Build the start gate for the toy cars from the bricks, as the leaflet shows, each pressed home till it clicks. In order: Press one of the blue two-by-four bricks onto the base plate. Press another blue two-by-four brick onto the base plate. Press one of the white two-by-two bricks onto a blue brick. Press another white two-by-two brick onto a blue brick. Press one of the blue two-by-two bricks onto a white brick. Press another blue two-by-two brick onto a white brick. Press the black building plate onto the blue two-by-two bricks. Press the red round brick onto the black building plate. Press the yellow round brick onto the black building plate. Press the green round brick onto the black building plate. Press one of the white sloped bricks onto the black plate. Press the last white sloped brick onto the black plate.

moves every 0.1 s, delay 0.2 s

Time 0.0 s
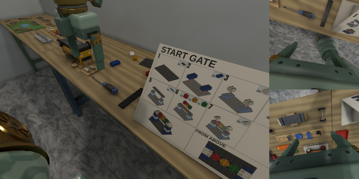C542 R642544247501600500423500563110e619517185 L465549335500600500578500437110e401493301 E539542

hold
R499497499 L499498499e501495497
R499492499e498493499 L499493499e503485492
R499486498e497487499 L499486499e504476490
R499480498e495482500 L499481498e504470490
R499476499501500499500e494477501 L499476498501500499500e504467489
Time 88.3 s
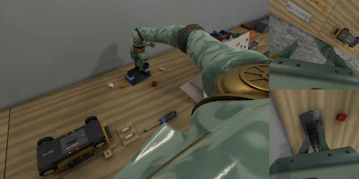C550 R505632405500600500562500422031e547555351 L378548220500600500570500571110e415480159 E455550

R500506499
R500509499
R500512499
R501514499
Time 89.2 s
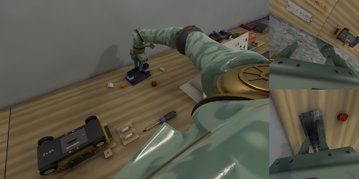C550 R505633406499600501562501421031e546556351 L378548220500600500570500571110e415480160 E455550

R500495499
hold
R500498498
R500501499
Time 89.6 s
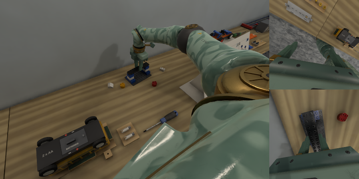C550 R505632405500600500562500422031e548555350 L378548220500600500570500571110e415480159 E455550

R500503500
R500504500
R500506500
R500509499
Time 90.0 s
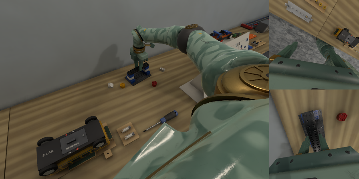C550 R505633405500600500562500422031e547555350 L378548220500600500570500571110e415480159 E455550

R501511499
R501513499
R501513499
hold
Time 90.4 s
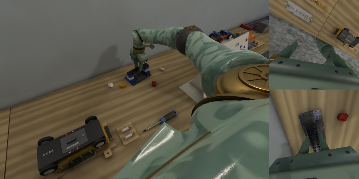C550 R505634406499600501562501421031e546557351 L378548220500600500570500571110e415480160 E455550

hold
R501505499
R501501499499500499513
R500500499
R500499499500500500500
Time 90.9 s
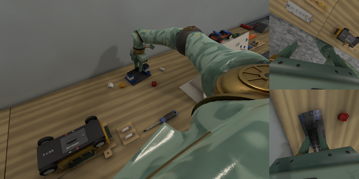C550 R505634405500600500562501421031e547556350 L378548220500600500570500571110e415480159 E455550

hold
R501497500
R500489500
R500479500
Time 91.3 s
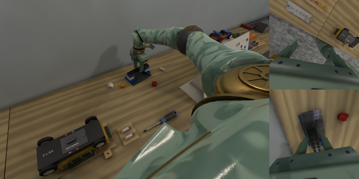C550 R505634405500600500562500421044e547556350 L378548220500600500570500571110e415480159 E455550

R502476499
R504479497500502500510
R509486493500505500500
R514493488499507500500
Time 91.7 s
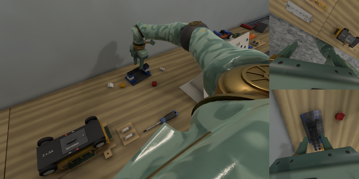C550 R506625405500600500562500421044e551551351 L378548220500600500570500571110e415480159 E455550

R520500485500510500500e527493496
R524507481500514500500
R527512478499516500500
R528515478499517500500
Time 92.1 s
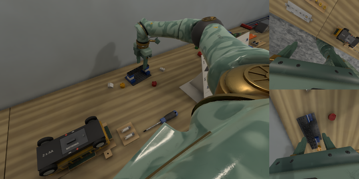C550 R513624399500600501550501414054e563548349 L378548220500600500570500571110e415480159 E455550

R526516479500516500500
R523515482500514500500
R519513485500512500500
R515510488500509500500
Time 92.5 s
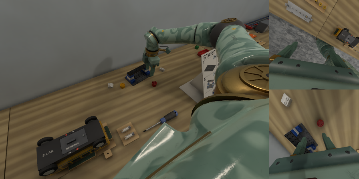C550 R523630391500600501530501405054e573549345 L378548220500600500570500571110e415480159 E455550

R512508491499506500500
R510507493499504500500
R507505494
R505504495
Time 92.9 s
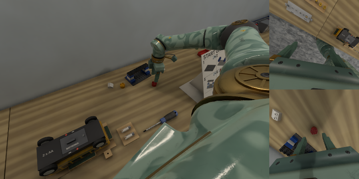C550 R530635385500600500515500401054e580549342 L378548220500600500570500571110e415480159 E455550

hold
hold
hold
hold
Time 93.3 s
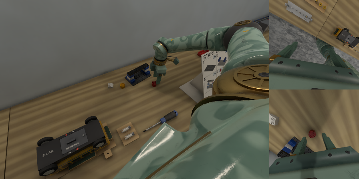C550 R532637384500600500515500401054e581549342 L378548220500600500570500571110e415480159 E455550

hold
R497506504
R495514508
R496519506500499500500
R498520502
R500517500
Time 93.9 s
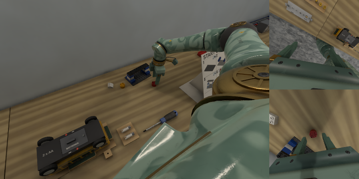C550 R531641386500600500515500401054e577552343 L378548220500600500570500571110e415480159 E455550

R500514500
R500510500
R500507500
hold
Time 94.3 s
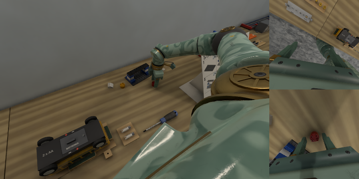C550 R530648386500600500515500401054e574555344 L378548220500600500570500571110e415480159 E455550

hold
R501499499500500500460
R501500499500500500460
R500500500500500500460
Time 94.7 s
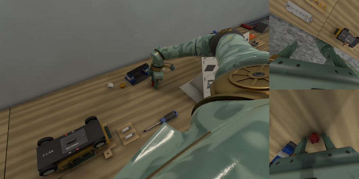C550 R530649386500600500515500401054e574555344 L378548220500600500570500571110e415480159 E455550

R500500500500500500490
R500500500500500500490
R500500500500500500490
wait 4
R500488500500499500500
R499476500
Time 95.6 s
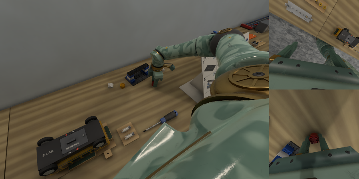C550 R530649386500600500515500401030e574555344 L378548220500600500570500571110e415480159 E455550

R496468501500496500500
R493466503500492500500
R488466505500490500500
R483467508500488500500
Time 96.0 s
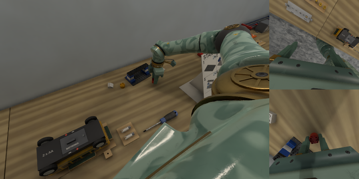C550 R529639387500600500520500402030e577550343 L378548220500600500570500571110e415480159 E455550

R476469510500487500500
R471472512500487500500
R467475514500487500500e472494512
R466480516500487500500
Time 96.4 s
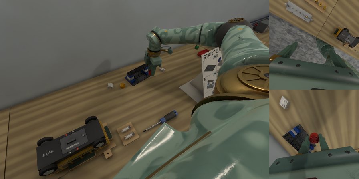C550 R520624391500600500538501407030e572548346 L378548220500600500570500571110e415480159 E455550

R467484515500488500500
R471491512500490500500
R476499510501492500500
R481508509501493500500
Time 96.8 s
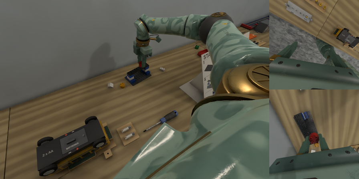C550 R506616397500600500554500416030e558546350 L378548220500600500570500571110e415480159 E455550

R489517506
R495521502500498500500
R498519500
R500515500
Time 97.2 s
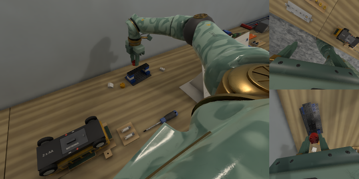C550 R499621400500600500561500421030e549550351 L378548220500600500570500571110e415480159 E455550

R500511500
R500507500
hold
hold
